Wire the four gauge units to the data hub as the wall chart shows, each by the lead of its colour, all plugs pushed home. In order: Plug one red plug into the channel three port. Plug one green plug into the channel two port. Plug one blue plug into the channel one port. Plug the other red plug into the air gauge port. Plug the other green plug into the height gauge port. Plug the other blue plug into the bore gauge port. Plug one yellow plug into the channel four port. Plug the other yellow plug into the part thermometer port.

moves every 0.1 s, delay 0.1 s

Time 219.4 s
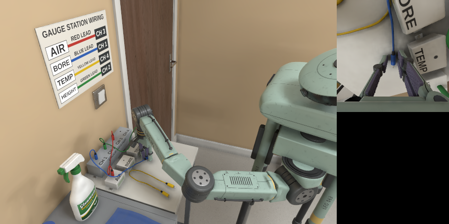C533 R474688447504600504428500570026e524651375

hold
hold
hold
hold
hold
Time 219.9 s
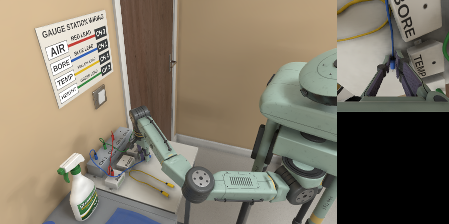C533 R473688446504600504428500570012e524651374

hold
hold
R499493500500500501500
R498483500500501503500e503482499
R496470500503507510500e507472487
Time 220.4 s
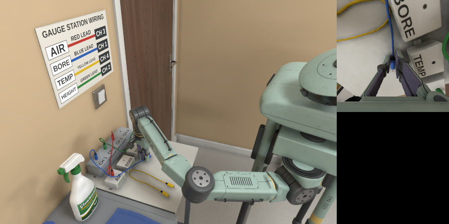C533 R473687446503600504429499570012e525648374

R493460498506514520500e510475471
R488458495506519527500e512483462
R483461492505522532500e512495459
R477469489502522535500
R473478486500520536500
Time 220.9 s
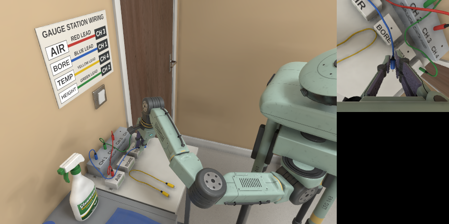C533 R467666443462591517462468586012e531641355

R472489485498519537500
R474499485495517538500
R478508487492515539500
R485514491491512538500
R492518494490509538500
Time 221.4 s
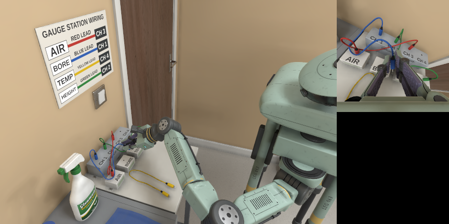C533 R454664436418550530516470594012e539653335

R497519497490506536500
R500517500492504527500
R500513501495502518500
R500507500498500509500
R500504500
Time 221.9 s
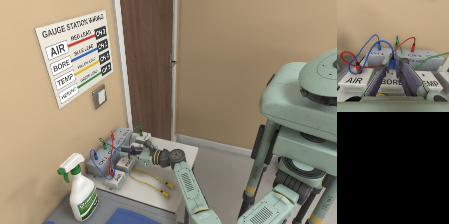C533 R452671435406510533533497594012e542670330

hold
hold
R499502500499500499500
R500504501
R500505501499501499500
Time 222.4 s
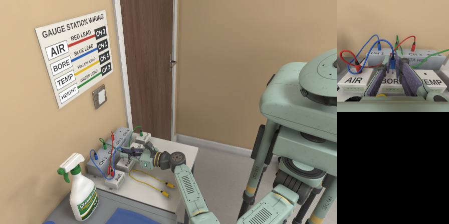C533 R452673435406510533533498594012e542670330

R500506500
R500508499
R500510500
R500513500
R500515500499500497500
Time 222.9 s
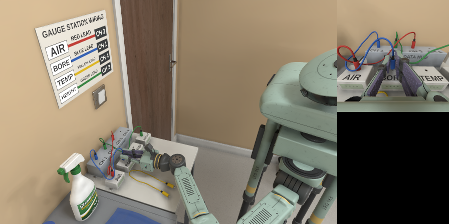C533 R453676435406509534534498594012e543673330

R499516500
R499516500499500496500
R499515500
R499512500
R499505500500500498500
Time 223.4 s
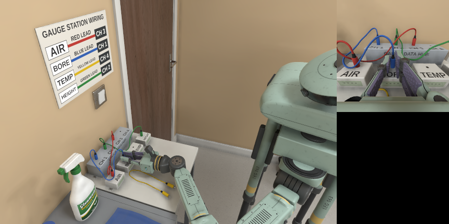C533 R452678435406510534534498594012e543674330

R500499500500499499500
R500498500
R500497500500500500500
hold
hold
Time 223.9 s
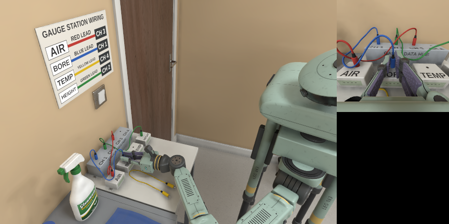C533 R452678435406511533533498594012e543673330

R500500500500500500500
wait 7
R500500500500500500516
hold
hold
hold
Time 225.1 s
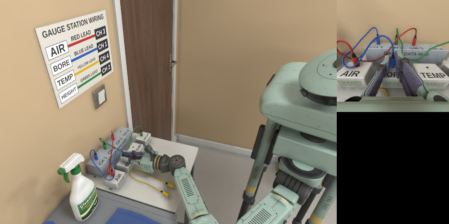C533 R452678435406511533533498594019e543673330

hold
hold
R501500500
R504499499
R507497497500500501500
R513493495499500500500
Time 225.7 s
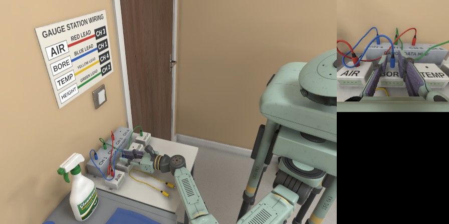C533 R454678435406511533533498594028e543673329

R518490493498500495500
R523485490496499486500
R528483486494499477516
R538484480492498471500
R546488475491498469500
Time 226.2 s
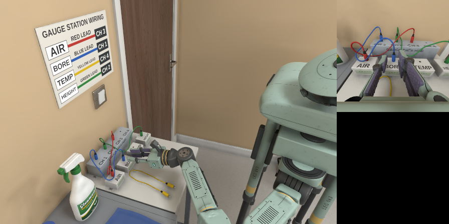C533 R466671429412535530531497595030e550648324

R550493471491498469500e527452490
R551496468491498468500
R549502469491498469500
R547506470490497468500e506491499
R538511476490497467500e490502508
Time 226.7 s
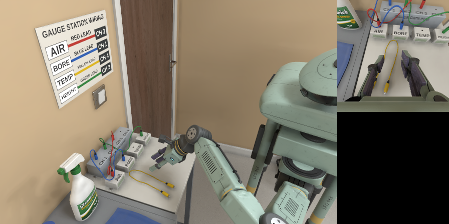C533 R493669412444581517525497597044e561632319

R525514484490498469500
R514512491492498477500
R505508497495498487500
R501504499498499493500
hold
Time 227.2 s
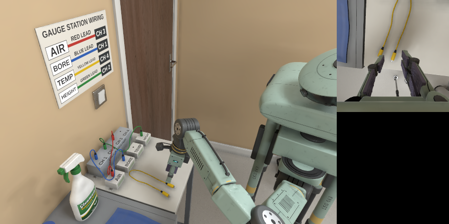C533 R503674406481598504521500598044e554632325

hold
hold
R498502502498506496482
R496504504496512492500
R494507506496515490500
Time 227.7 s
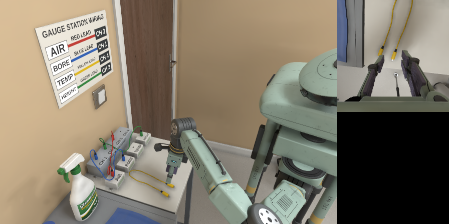C533 R502675407486599503527501596041e551633328

R494510506496515490500
R495513505496514491500e484505517
R496516504496514491500e486505516
R498518502497509495500
R500519500
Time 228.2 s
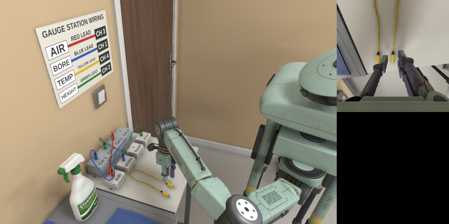C533 R499682409504600497551501586026e543637336

R500515500500500500500
R501511500
R501508500
R500505499
hold
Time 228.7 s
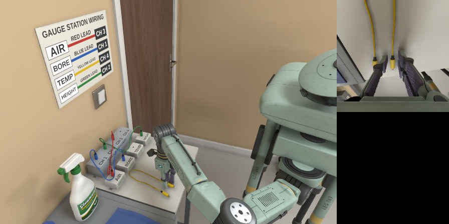C533 R499688409505600496552501586026e542640335

R500501500
R500500500500500500474
R500500500
hold
hold
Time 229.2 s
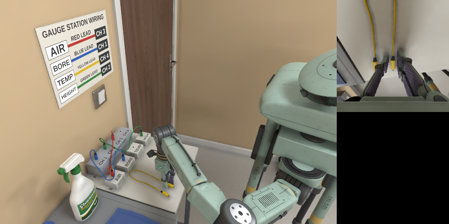C533 R499689409504600496552501586013e542641335

hold
hold
hold
hold
R501495505
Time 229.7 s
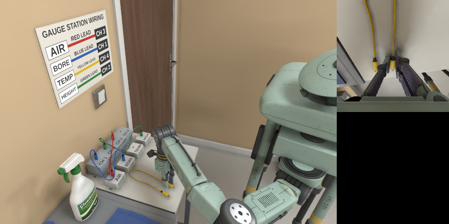C533 R499689409505600496552501586012e542641335

R502489511501499501500
R502479519503498504500e499487507
R501470526506497509500e501483507
R494463534510494514500e502482507
R486460539512493518500e502484508
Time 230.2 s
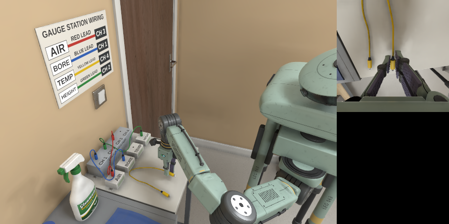C533 R499676421492600505547500588012e542634338

R476459542513493521500e498486513
R468463542512494521500e489500518
R459469539511495521500e486506520
R453476538511497521500e488503520
R449483539510498522500e489504519
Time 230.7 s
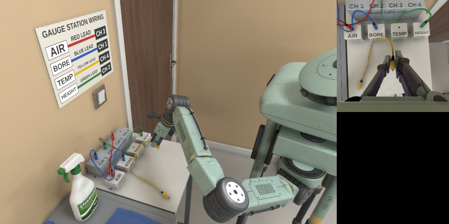C533 R480657443455586522539496592012e537632348

R450491539510499522500e489506519
R448498542510501523500
R450502542510503522500
R452504543510505523500
R455505541511507524500
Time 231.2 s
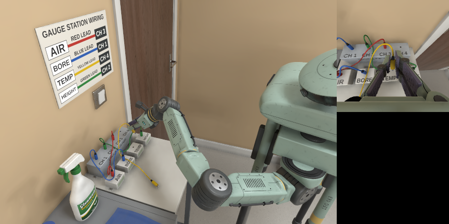C533 R453655465427558537543496590012e530639360

R464509534512508525500
R474514526513509525500
R485520517512510523500
R494523509511509519500
R498519503508506513500
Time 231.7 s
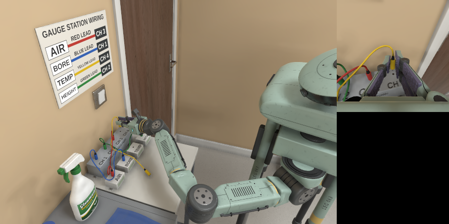C533 R441662478420515557558498582012e526665361

R500513501504504507500
R500507500
R500504500500500501500
hold
hold
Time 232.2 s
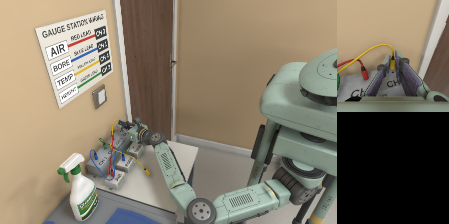C533 R441666478421508560560499580012e527674360

hold
R500501500501500501500
R500503500503500501500
R500505500
R500506500
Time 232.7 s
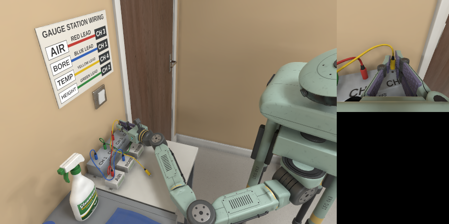C533 R441667478421506561561497580012e528677361

R500505500
R500507500
R500511500499500499500
R500514500498500498500
R500517500498500497500
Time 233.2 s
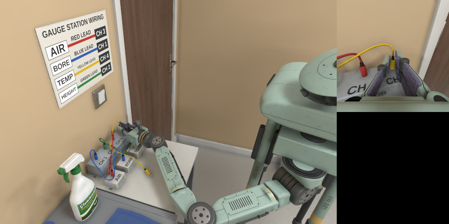C533 R441669478421505561561498580012e528679361

R499518500498500496500
R499515500
R499512501
R499506500499500499500
R499500500500500500500
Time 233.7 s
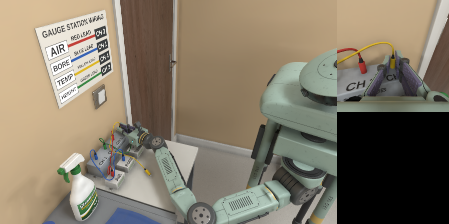C533 R441671478421506561561498579012e528680360

R499499500
hold
hold
R500499500500500500516
hold
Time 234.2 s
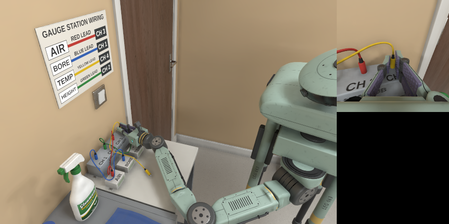C533 R441671478421507561561497579012e528679360

hold
hold
hold
hold
R501499499
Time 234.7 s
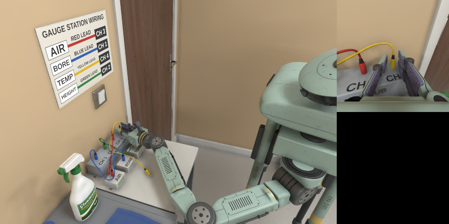C533 R441670478421506561561497579028e528679360

R503496498
R507487495
R511476491
R513467489498500497500
R514464487493500491500
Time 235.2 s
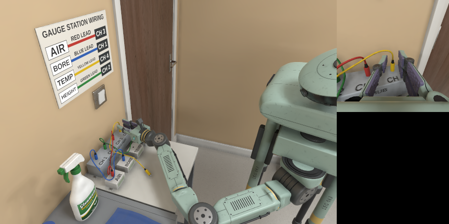C533 R445661475421508561561497580028e529670355

R516471484488500485500
R517482478485499479500e515421488
R518490472483499476516e515443493
R523494463482500474500e516457493
R528497454480500473500e514469493
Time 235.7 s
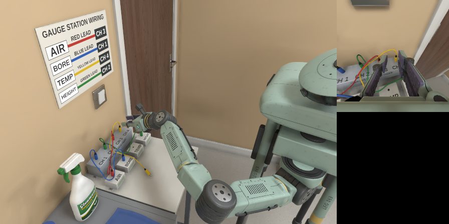C533 R455651461431552551558497581032e536635349

R531504449480500472500e507487495
R532514448479500471500
R529527449479500471500e497505503
R526536453479500472500e492510508
R519544463479499472500e488509518
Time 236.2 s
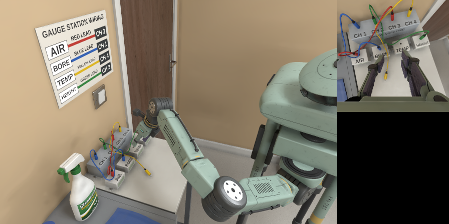C533 R472661434469592523557498582044e537634348

R513543474480499473500e486505528
R507533486485499480500e487505527
R502521495491499489500e491505519
R500511499495499495500
hold
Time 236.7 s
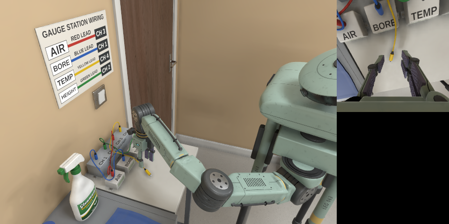C533 R475676427499600501556500583044e532636358

R500501500
hold
R499503499501500501488
R499510498503501504500
R500516497504501506500
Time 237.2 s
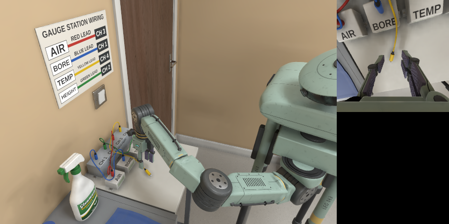C533 R475678426496600502556500583040e532637356

R501519498503501504500
R500519500
R499516501500500500500e500506497
R499511501e500502499
R499507500
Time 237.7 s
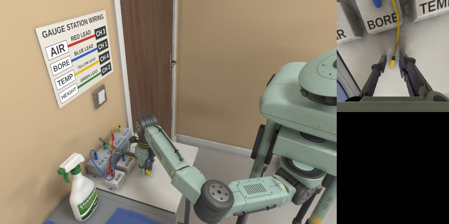C533 R475686426492600505557500582032e533641352

R499505500
hold
hold
R501500500500500500468
hold
hold
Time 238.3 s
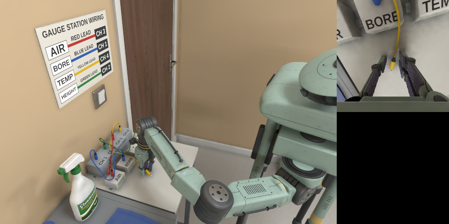C533 R475688426492600505557500582029e532642351

hold
hold
hold
hold
hold
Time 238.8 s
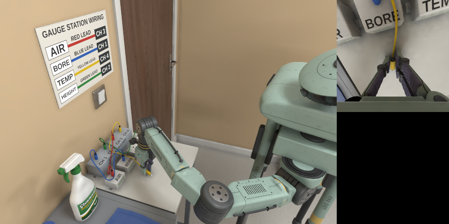C533 R475688426492600505557500583012e532642351

hold
hold
R501492504
R503483510501499502500
R504472518504497511500
R502465524508495520500e510481490
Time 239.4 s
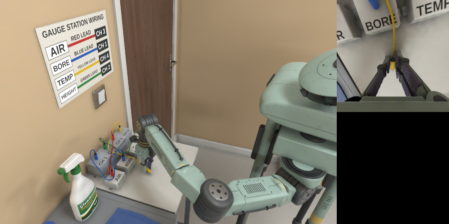C533 R476683429489599506555501583011e533639352

R493464533511494526500e510481492
R483470539513494529500
R474481543514494530500
R470491542515494530500
R472500534516494530500
